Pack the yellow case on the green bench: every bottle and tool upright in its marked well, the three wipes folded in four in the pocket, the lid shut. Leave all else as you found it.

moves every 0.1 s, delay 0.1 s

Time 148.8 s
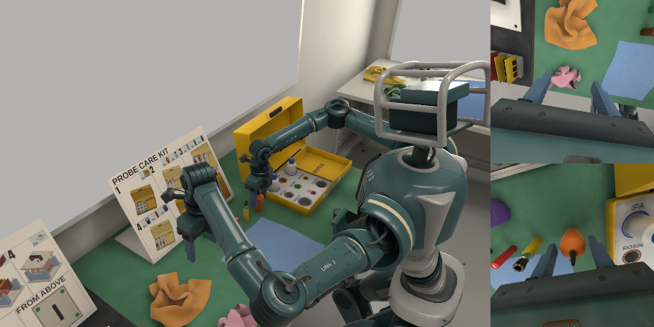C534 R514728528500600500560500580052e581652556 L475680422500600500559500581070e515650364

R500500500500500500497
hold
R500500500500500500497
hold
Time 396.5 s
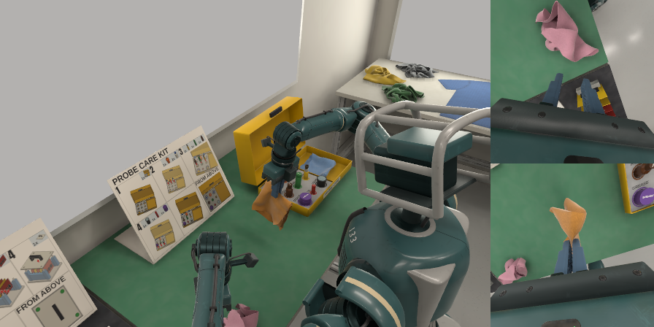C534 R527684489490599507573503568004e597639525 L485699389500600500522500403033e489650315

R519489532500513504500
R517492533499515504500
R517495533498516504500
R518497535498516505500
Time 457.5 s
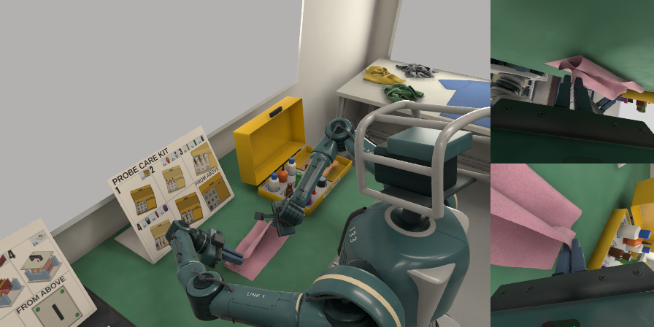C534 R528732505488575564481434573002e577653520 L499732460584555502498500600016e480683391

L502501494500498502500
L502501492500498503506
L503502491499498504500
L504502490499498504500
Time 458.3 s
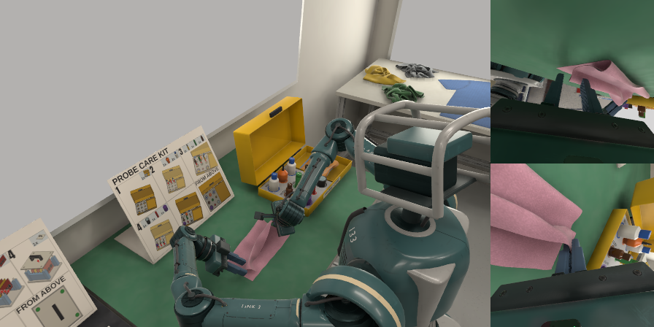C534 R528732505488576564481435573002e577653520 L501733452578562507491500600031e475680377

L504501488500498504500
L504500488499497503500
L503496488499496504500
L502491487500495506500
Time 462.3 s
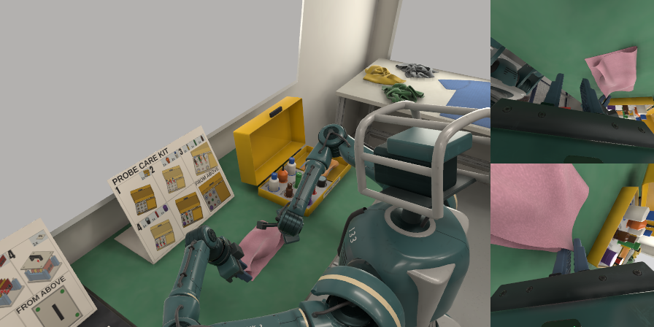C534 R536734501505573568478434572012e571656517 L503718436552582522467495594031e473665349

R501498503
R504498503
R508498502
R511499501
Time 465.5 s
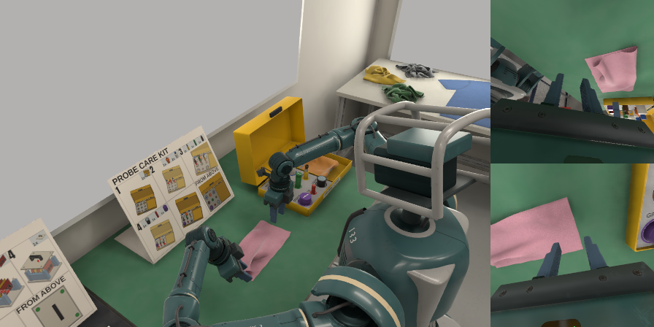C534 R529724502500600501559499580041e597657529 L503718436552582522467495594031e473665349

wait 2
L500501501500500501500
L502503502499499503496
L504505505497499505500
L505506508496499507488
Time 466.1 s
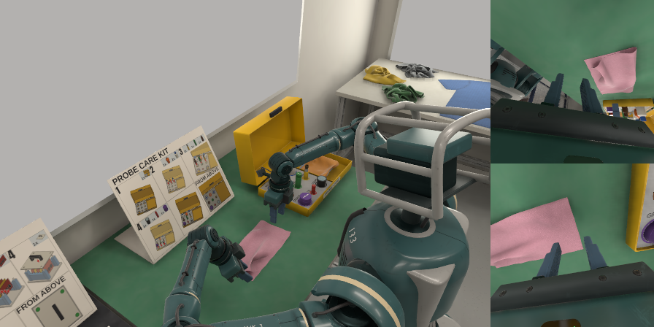C534 R529724502500600501559499581041e597657529 L503720437549585521466496594027e472664351

L507508510496498509500
L508511511495497511493
L509512512493497513500
L509512514493497514495
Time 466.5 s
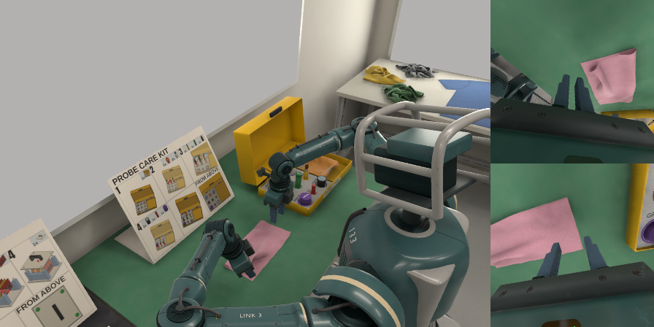C534 R529724502500600501559499581041e597657529 L507724442533593515464498593011e472661362

L509512514493497514500
L509512512493498513495e504489537
L506510512495498511500e506489534
L503509512496498509500
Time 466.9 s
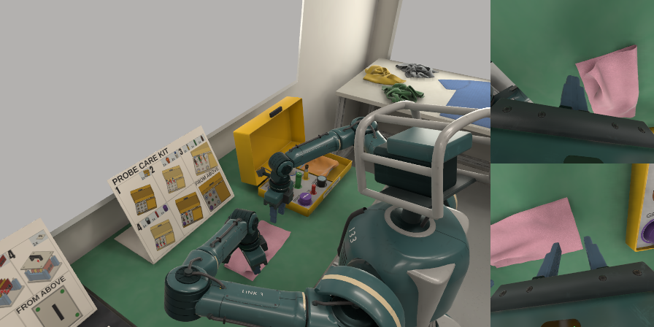C534 R529724502500600501559499581041e597656529 L510729447514599506461500592000e473656378

L500509511497498506500
L499508509498499505500
L498508509498499505500
L498508510498499504500
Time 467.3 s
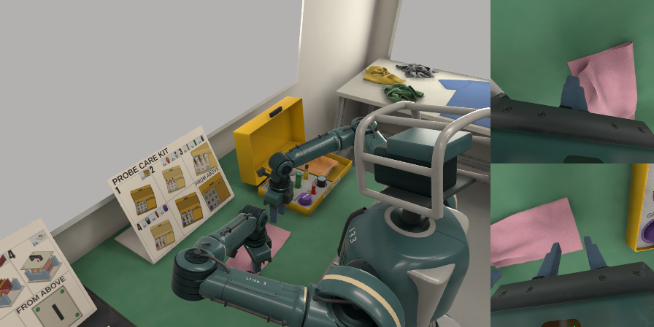C534 R529724502500600501559499581041e597656529 L510733452505600502459500591000e476656386

L498508509498499504500
L498508507498499504500
L499506505499499503500
L499505503
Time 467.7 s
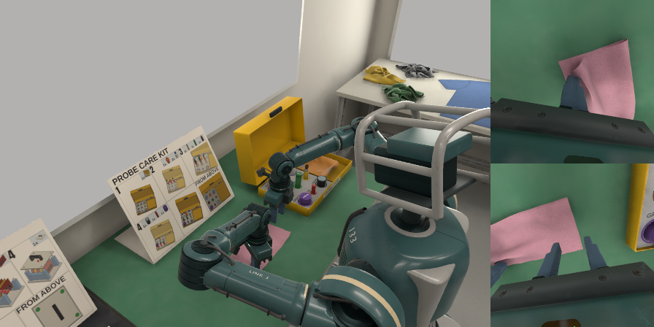C534 R529724502500600501559499581041e597656529 L509736455499600499457500590000e478657392

L499504501
hold
L500501500
L500501500
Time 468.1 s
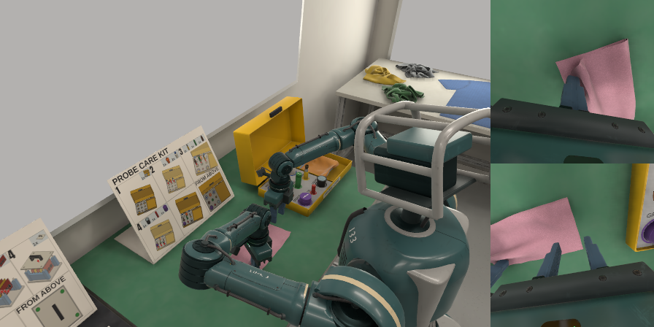C534 R529724502500600501559499581041e597656529 L509738455499600500457500590000e478658392

hold
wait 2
L500500500500501500500
L500500499500503500500
L500500498500506500500
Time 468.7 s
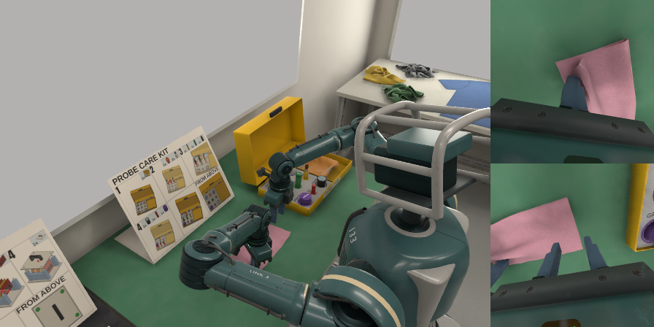C534 R529724502500600501559499581041e597656529 L509738455499600500458500591000e478658392

L500500497500509500500
L500500497500511500500
L500500496500514500500
L500500496500515500500
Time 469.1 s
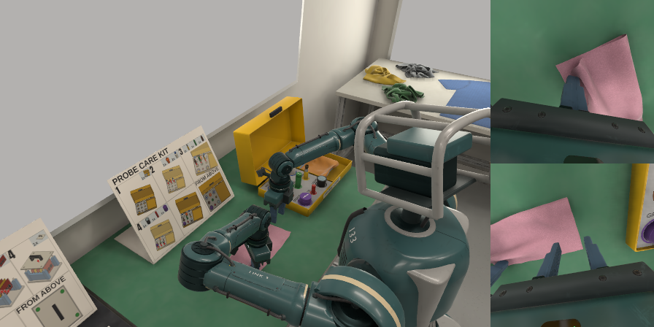C534 R529724502500600501559499581041e597656529 L509738454499600500472500596000e477658391

L500500496500515500500
L500500496499516500500
L500500495499516500500e499497497
L500500495500515500500e499495496
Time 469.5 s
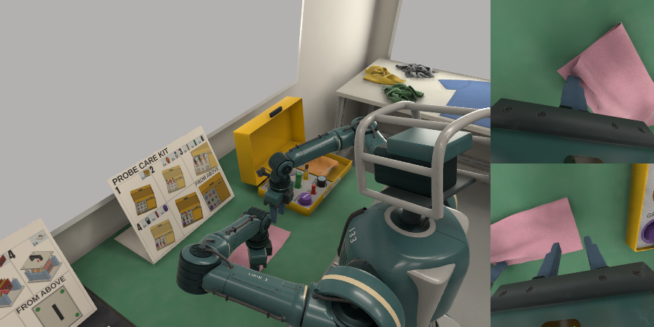C534 R529724502500600501559499581041e597656529 L509738452500600499496501600000e477658390

L500500495500516500500
L500500496500516500500
L500500496500515500500
L501500495500515500500
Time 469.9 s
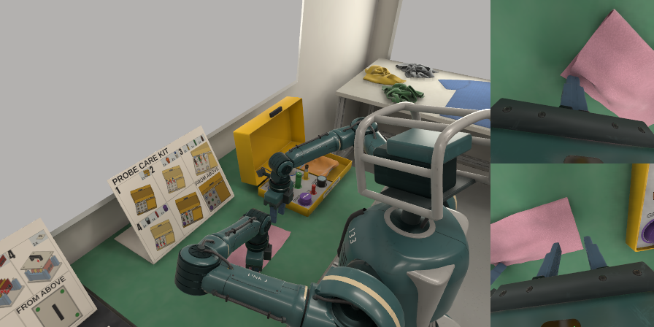C534 R529724502500600501559499581041e597657529 L509738450500600500520500598000e476657388

L501500495500514500500
L500500496500512500500
L500500497500510500500
L500500498500507501500
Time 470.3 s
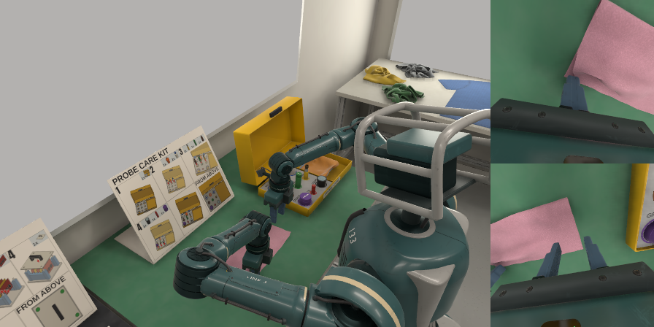C534 R529724502500600501559499581041e597657529 L509738448500600500540500592000e476657386

L500500499500504501500
L500500500499502500500
hold
hold
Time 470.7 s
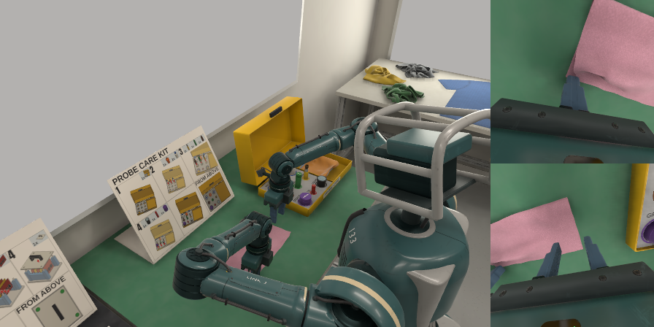C534 R529724502500600501559499581041e597657529 L509738448500600499545501589000e476657386

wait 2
L500499500500499500500
L500497501500497500500
L500495502500496500500
L499494505500494500500
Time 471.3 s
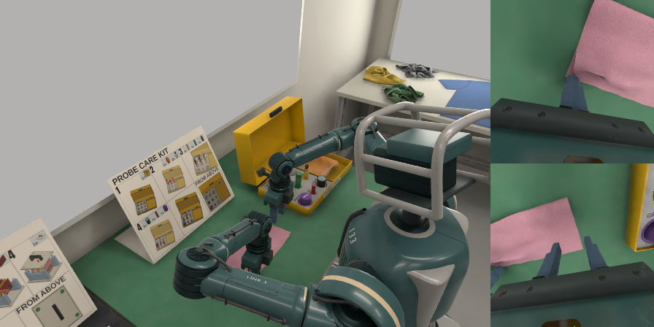C534 R529724502500600501559499581041e597657529 L509737448500600499542501591000e476657386

L499495507500492500500
L499498509501492500500
L498500510501492500500
L498502509500493500500e503498508
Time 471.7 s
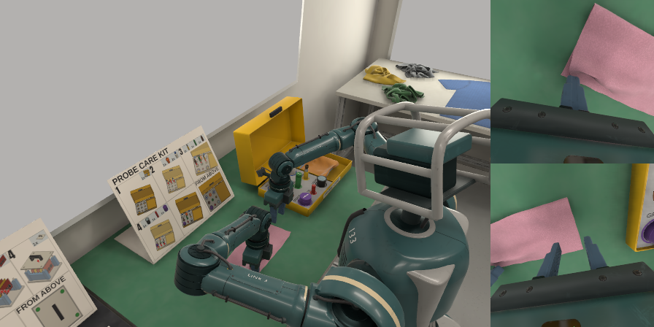C534 R529724502500600501559499581041e597657529 L508735451499600500532500595000e476657389

L499504507500494500500
L499504504
L499505501
L500504501
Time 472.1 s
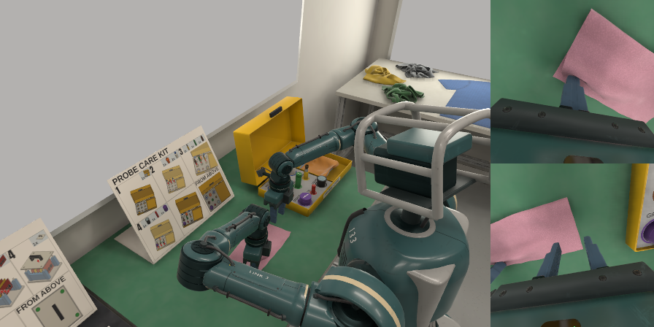C534 R529724502500600501559499581041e597657529 L508737454499600500525500597000e477657391

L500503500
L500502500
hold
L500501500500501500500
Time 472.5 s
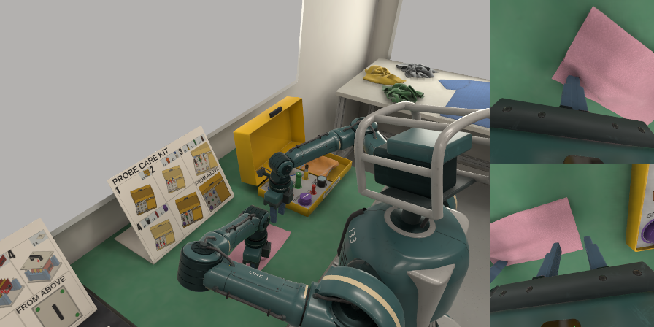C534 R529724502500600501559499581041e597657529 L508738454499600500525500597000e477657391

L501501499500503500500
L501501498500505500500
L501501498500508500500
L502501498499511500500
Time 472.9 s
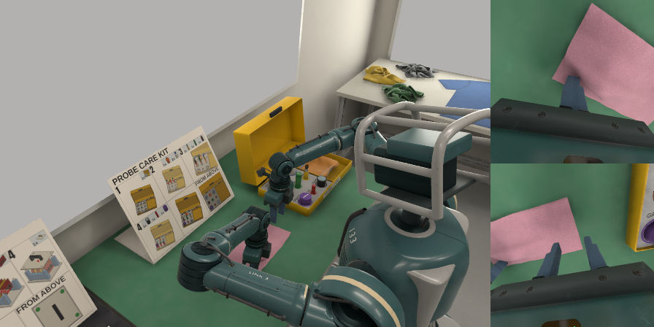C534 R529724502500600501559499581041e597657529 L508738454499600500531500595000e477658391

L503501497499513500500
L503501496500514500500
L503501496500515500500
L503501496500515500500
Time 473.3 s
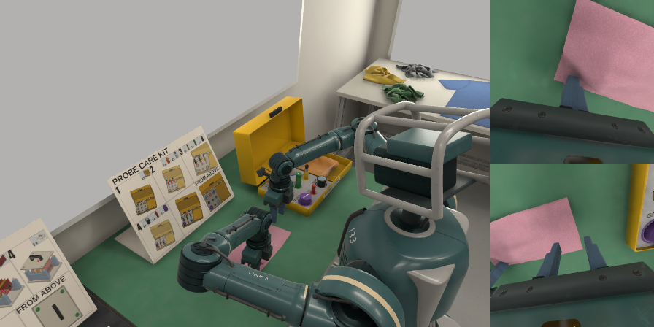C534 R529724502500600501559499581041e597657529 L509738452499600500549500587000e477658390

L502501496500515500500
L502502496499515500500
L503502496499515500500e500498500
L503502496499514500500e500497500
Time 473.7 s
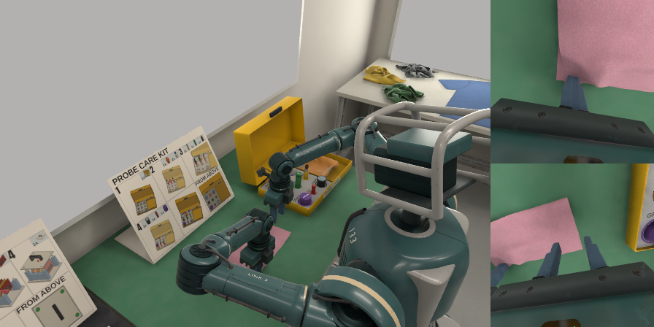C534 R529724502500600501559499581041e597657529 L510738451499600500568501573000e477657389

L503502496500514500500
L502502497500512500500
L502502498499509499500
L502502498499506499500
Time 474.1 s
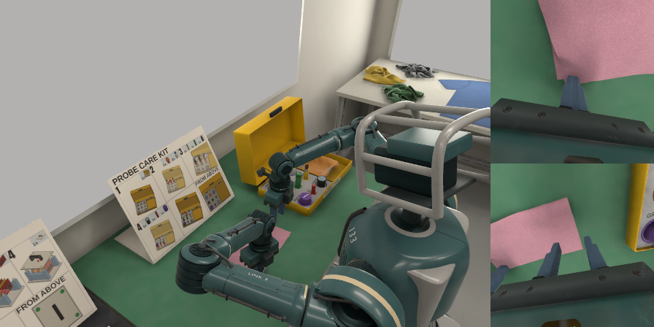C534 R529724502500600501559499581041e597656529 L511738450499600500581501559000e476657389

L502502498500504500500
L501502499
hold
hold
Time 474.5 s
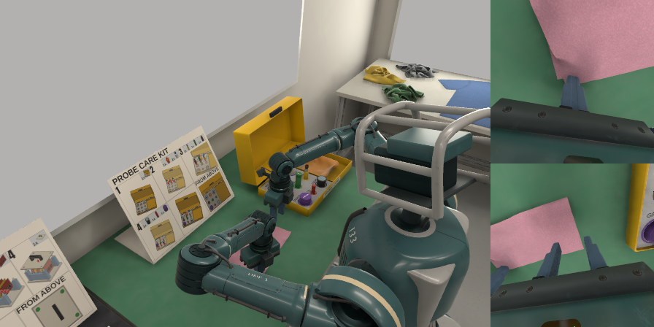C534 R529724502500600501559499581041e597656529 L511738449499600500584501555000e476657389

L500501499
L500499499
L500497500499499499500
L500493500500498500500
L500490500500498500500
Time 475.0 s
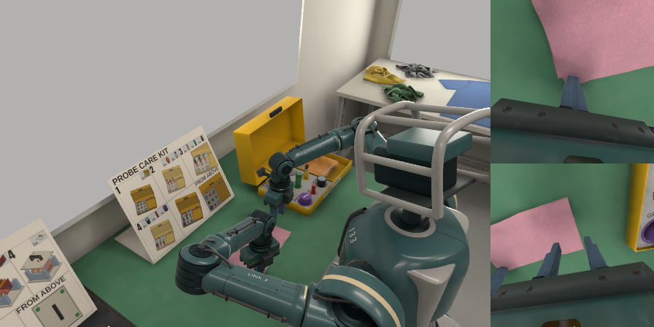C534 R529724502500600501559499581041e597656529 L511737449500600500583501556000e476656388

L499487498500497500510
L495483490500495500508
L493480482500493500510
L490478476500492500500e495484471
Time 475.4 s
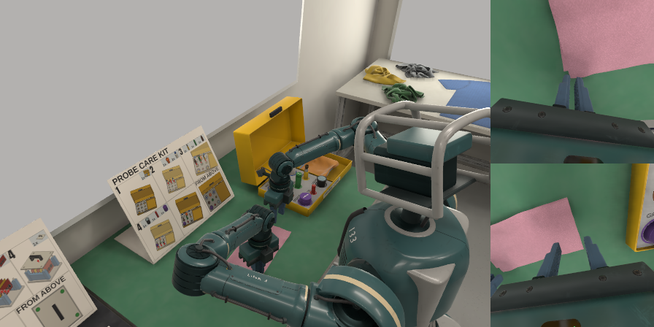C534 R529724502500600501559499581041e597656529 L510729445499600500579501562007e475653383

L488477472500491500514
L487477470500490500500
L488477469500490500507
L488477470499490500500
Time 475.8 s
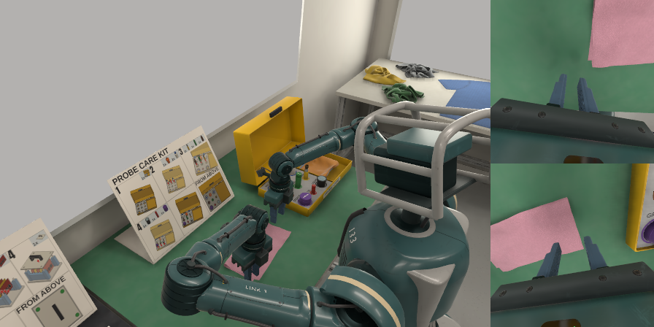C534 R529724502500600501559499581041e597657529 L504719432499600500569500573028e473647366

L487477469499490500506
L486479468500492500500e505492458
L485480465500494500506
L485482463499495500500
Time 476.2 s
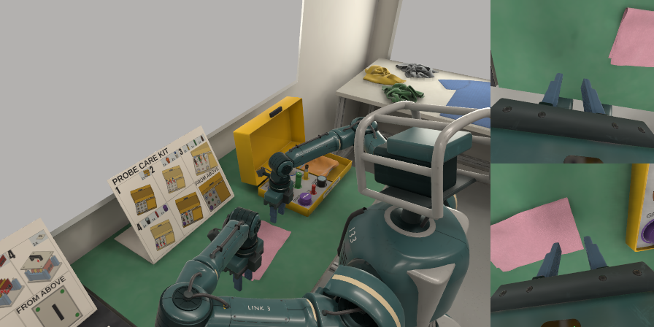C534 R529724502500600501559499581041e597656529 L498709418499600501559500581040e476644347

L485483463499496500506
L485484463499497500500
L485485464499497500503
L487487469499497500500
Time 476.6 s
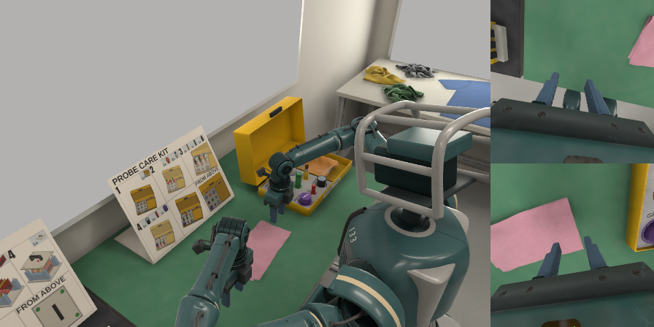C534 R529724502500600501559499581041e597656529 L492702402500600500554500584049e482647327

L490489476499498500500
L493493484
L495496491500499500500
L498498496
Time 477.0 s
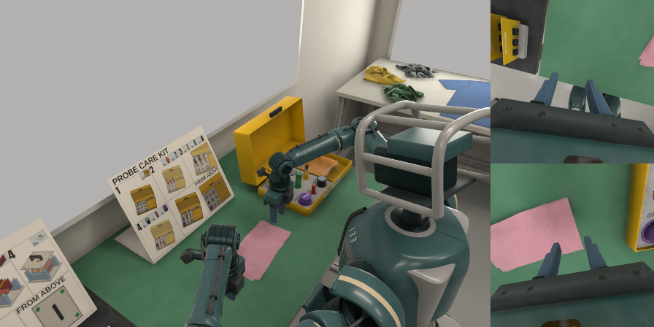C534 R529724502500600501559499581041e597656529 L489699394500600500553500585049e486650319

hold
L500500500
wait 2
R500502500499500500500
R499505500499499500503
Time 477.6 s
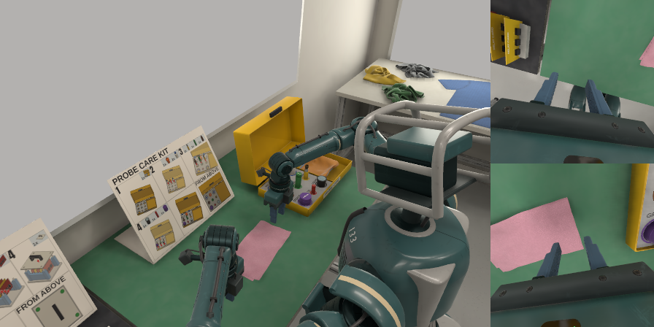C534 R529724502500600501559499581041e597657529 L488698394500600500552500585049e486650319

R498508500499498501500
R498512500499497501500
R498516501499497501500
R496519501499496501500
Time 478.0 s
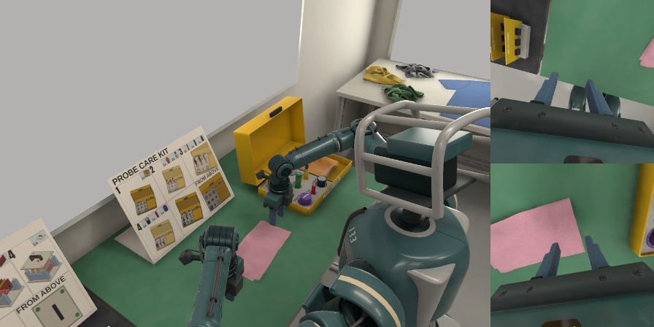C534 R528728502499600499557501582044e597659529 L488698394500600500552500585049e486650319

R496519501499496501500
R497517500498497501500
R499513500
R500510500
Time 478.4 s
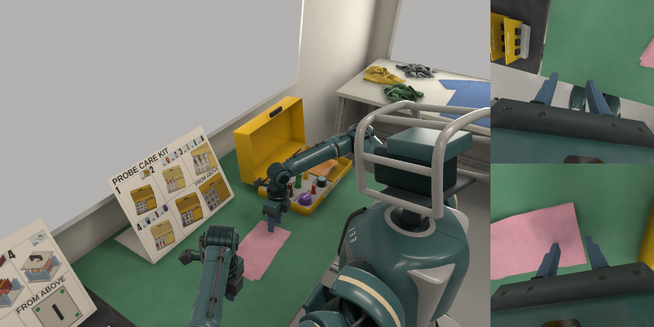C534 R527736502498600497553504585044e596663529 L488698394500600500552500585049e486650319

R500507500
R500505500
R500504500
R500505500
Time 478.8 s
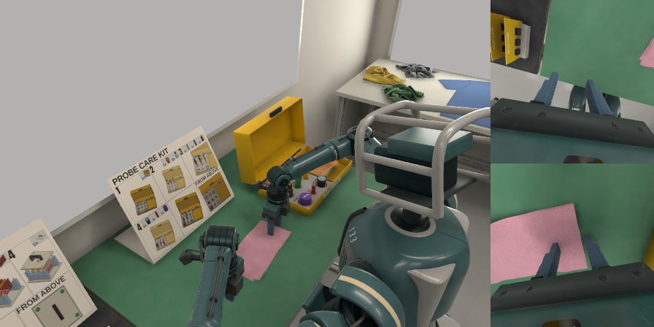C534 R527738502498600497552504585044e596664529 L489698393500600500552500585049e486650319

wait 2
R499505499500500500497
R499505498
R499505498499499500495
R499505497499500500492
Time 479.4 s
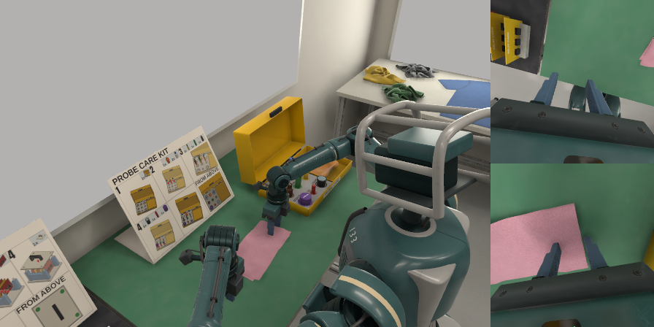C534 R526738502498600497552504585038e595664529 L489698393500600500552500585049e486650319

R499505497
R499505497500500501495
R498505497499500501500
R499505497499500500495
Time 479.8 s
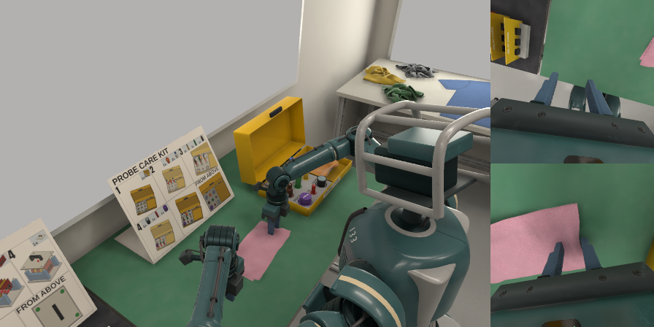C534 R526738501497600497552504585030e595664529 L489698393500600500552500585049e486650319

R498505496
R498505496499500500495e499499500
R499505497499500501500e500500500
R499505497499500501496e500501500
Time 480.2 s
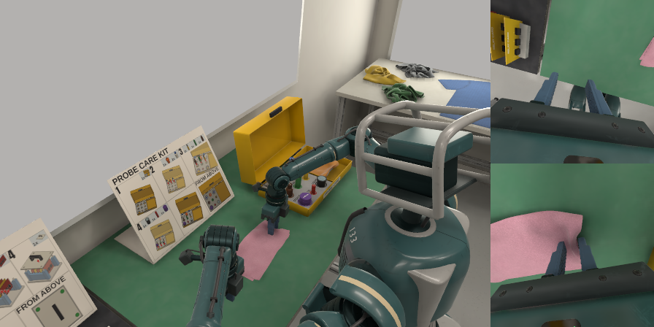C534 R525738500497600496552505585022e595664529 L489698393500600500552500585049e486650319

hold
R499505496498500500496
R498505496
R499505497498500501497
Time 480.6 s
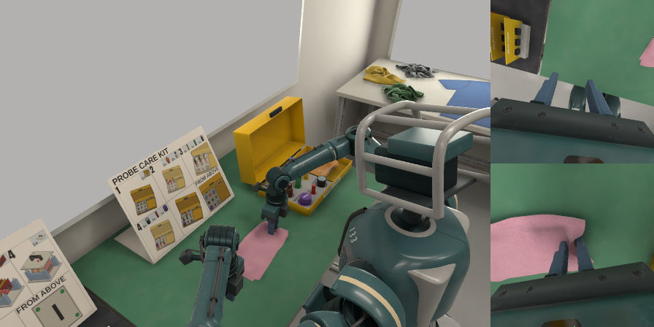C534 R525738500497600495552506585015e594664529 L489698394500600500552500585049e486650319

R498505496
R499505496498500501493
R498505495497500501493
R498505496497501502500
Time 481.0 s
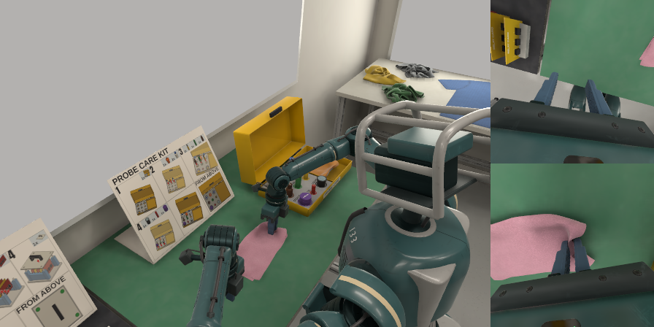C534 R525738499495600493552508585006e595664529 L489698393500600500552500585049e486650319

R498505496496500502500
R498505495496500502500
R498505495497500502490
hold
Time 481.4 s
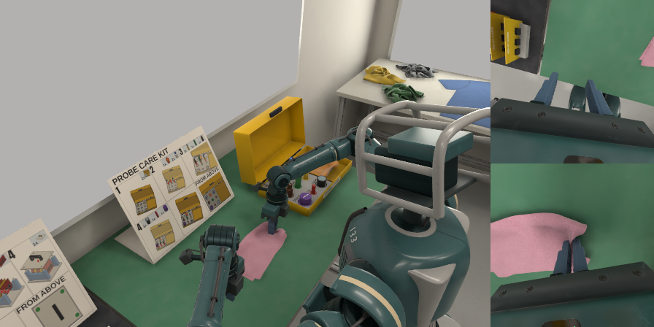C534 R525738499494599490552512585005e596665529 L489698394500600500552500585049e486650319

hold
hold
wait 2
R498504496499500500500
R498503496
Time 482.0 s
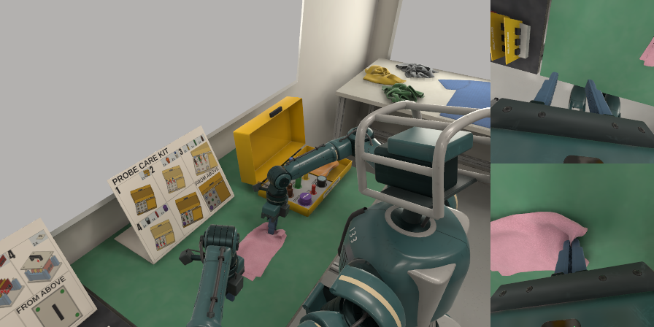C534 R524738499493599489552513585002e596665529 L489698394500600500552500585049e486650319

R499501497500500500500
R500499498501500500500
R500496499502500499500
R500492500502500498500
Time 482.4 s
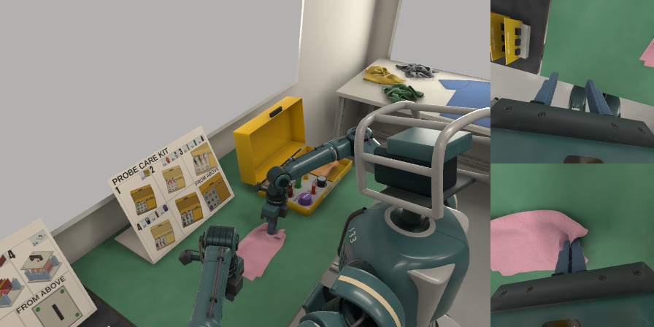C534 R524737498494599491552511585002e596665529 L488698393500600500552500585049e486650319

R500490500503500498500
R500490500503500498500
R500488499503500498500
R499486498503500498500
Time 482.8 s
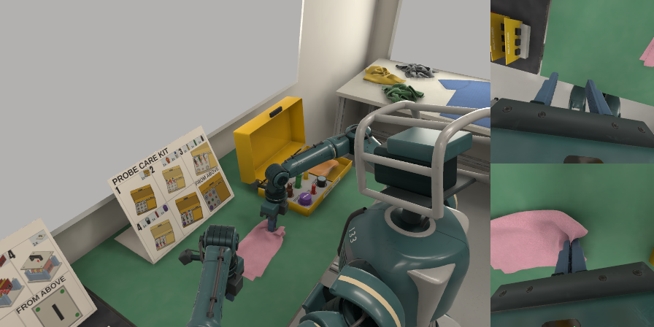C534 R524733498497600495552506585002e594662528 L488698394500600500552500585049e486650319

R499486498504500498500
R499487498503500498500
R499489498502500499500
R499492499502500499500
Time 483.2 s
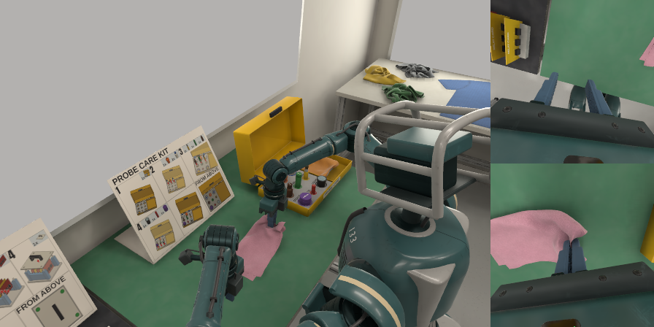C534 R524727497499600499552501585002e591659528 L488698394500600500552500585049e486650319

R500494499
R500497499
R500499500
hold
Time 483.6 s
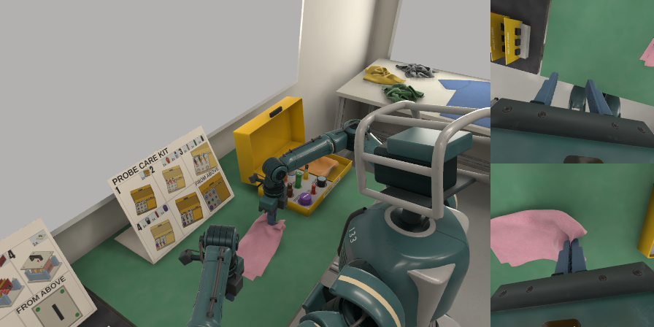C534 R523725497500600500552500585002e591658527 L488698394500600500552500585049e486650319

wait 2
R499499499501500500500
R499497498501500499500
R498495496502500499500e494493497
R497492494502500499500e492492496
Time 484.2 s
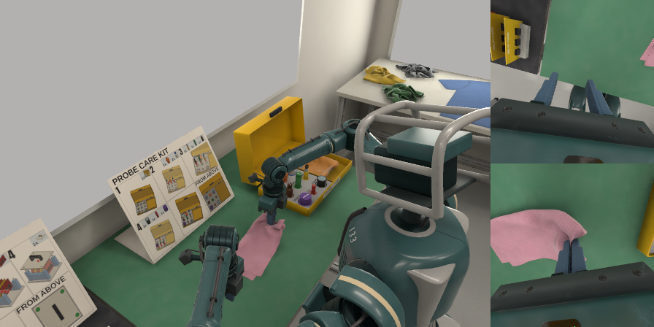C534 R523724496501600501552498585002e589656527 L488698394500600500552500585049e486650319

R495489492503500498500e488492494
R494488491504500498500e485490492
R493489488504500498500
R492490487505500497500
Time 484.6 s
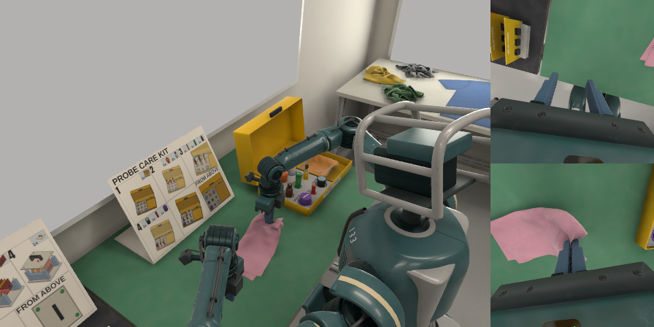C534 R520719491504600506552493585002e583652523 L488698394500600500552500585049e486650319

R491492487506500497500
R491494486506500497500
R491496485506500496500
R491498485506500496500
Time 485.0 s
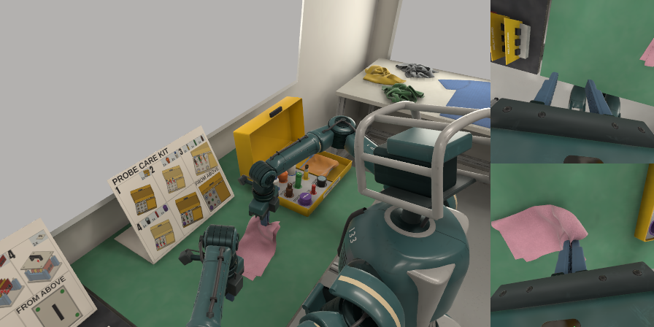C534 R516716485509598515551483584002e573650517 L488698394500600500552500585049e486650319

R491501486507501496500
R492504486508500496500
R492506486509500496500
R491508487508500496500
